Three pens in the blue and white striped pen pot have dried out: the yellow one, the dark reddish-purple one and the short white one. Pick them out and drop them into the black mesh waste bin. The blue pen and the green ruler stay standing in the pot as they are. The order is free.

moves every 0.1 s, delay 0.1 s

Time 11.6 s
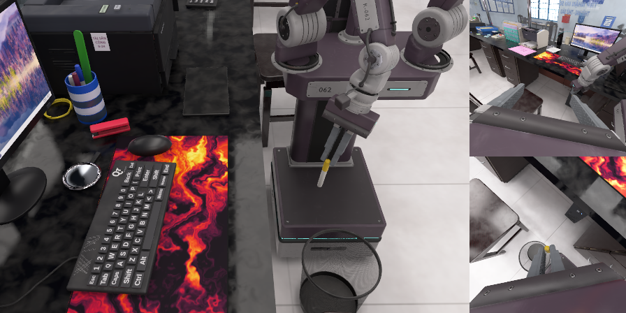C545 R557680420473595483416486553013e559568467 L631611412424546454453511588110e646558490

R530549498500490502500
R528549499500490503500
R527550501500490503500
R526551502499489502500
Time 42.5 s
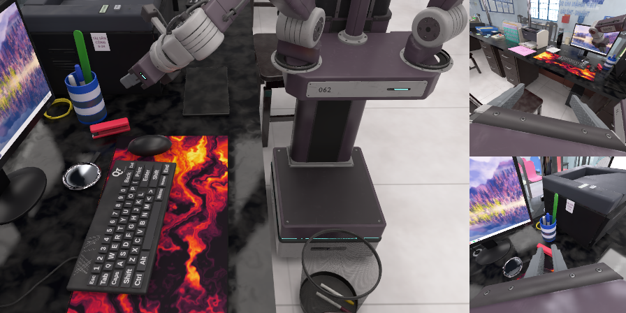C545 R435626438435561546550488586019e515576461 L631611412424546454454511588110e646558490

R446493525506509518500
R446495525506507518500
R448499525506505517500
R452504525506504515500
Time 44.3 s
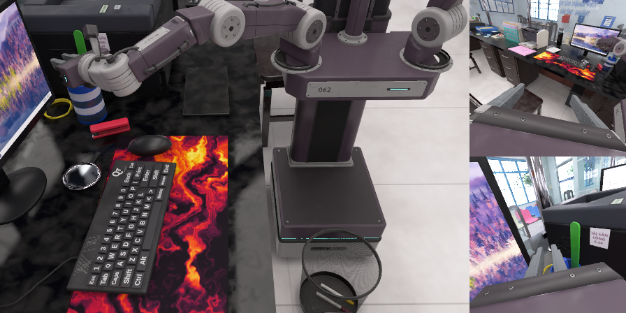C545 R390631463427526563565500576019e488604460 L631611412424546454454511588110e646558490

R501505502
R502511502
R501512502
R501509501500499500500
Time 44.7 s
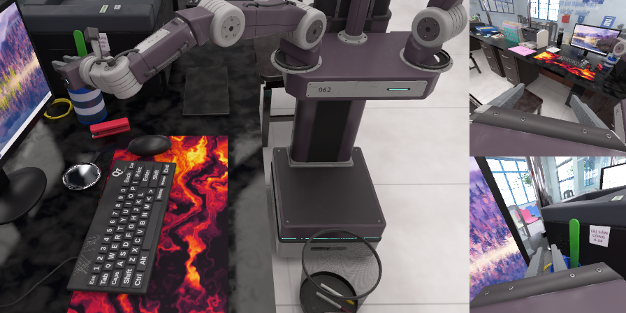C545 R390633463427526563565500576019e488604460 L631611412424546454454511588110e646558490

R502507503
R504505505500500500500
R505505505
R504505504
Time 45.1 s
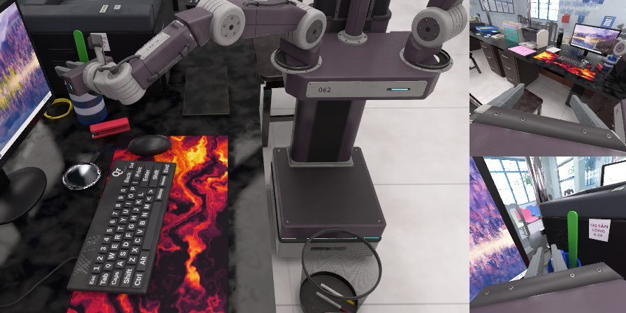C545 R391637464426526562565500576019e489602461 L631611412424546454454511588110e646558490

R503503503
R502502502
R502503501
R501506501
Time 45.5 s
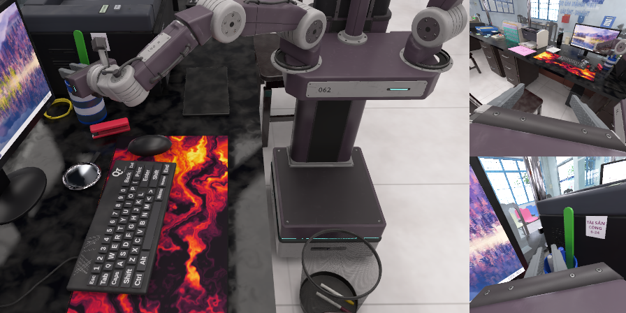C545 R391639465426526562565500576019e489602461 L631611412424546454454511588110e646558490

R501506501
R501505501
hold
hold
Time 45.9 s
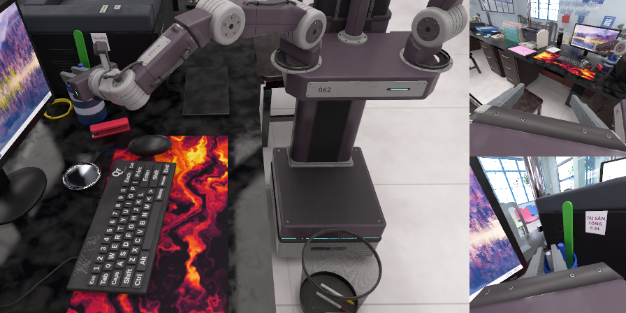C545 R392642465426526562565500576019e488603460 L631611412424546454454511588110e646558490

R501499501500500500495
hold
hold
R501499500500500500495
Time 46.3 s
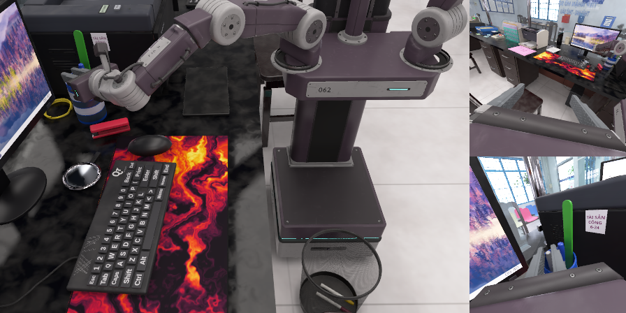C545 R392642465426526562565500576014e488603461 L631611412424546454454511588110e646558490

R501499500500500500496
hold
R501497501500500500496
R501490501
R501481501
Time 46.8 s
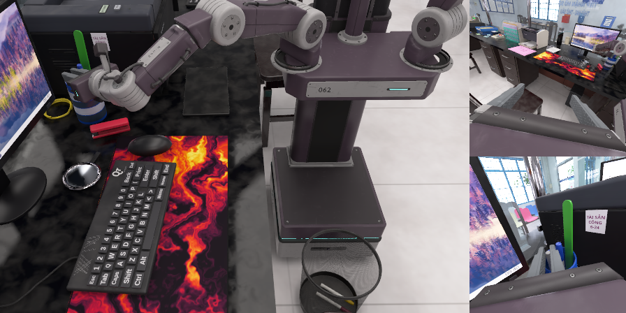C545 R392642465426526563565500576013e489603461 L631611412424546454454511588110e646558490

R501474501
R501470501
R500463501
R500457501
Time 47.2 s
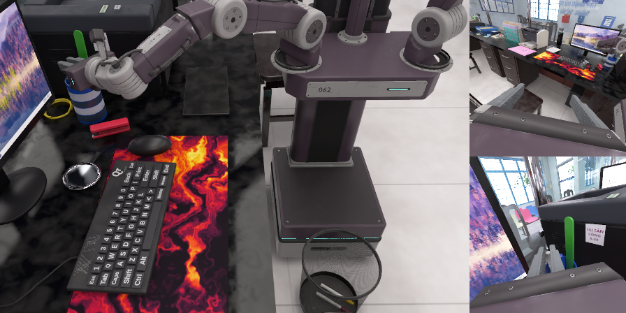C545 R392631465426526562565499576013e490598462 L631611412424546454454511588110e646558490

R501455501
R501457501
R501465500
R501475501
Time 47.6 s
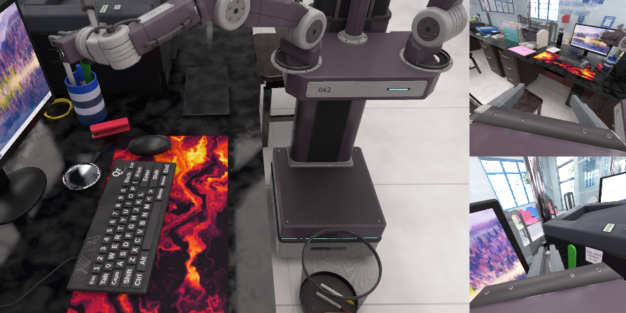C545 R392613465427527562565500576013e491595463 L631611412424546454454511588110e646558490

R501487500
hold
hold
R500499501
